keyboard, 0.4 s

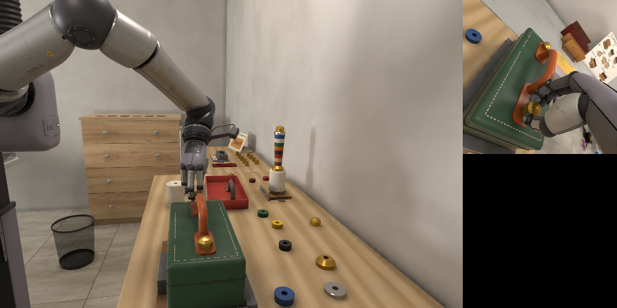R -68 218 580, -1 100 1, -7 0 -100, 16, tips 13 25 104, 20 53 105, 4 53 105, -8 35 47. Base. Camera 1168, 0 21 98, 100 -2 0

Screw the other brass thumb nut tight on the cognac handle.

> f3 w1 x15
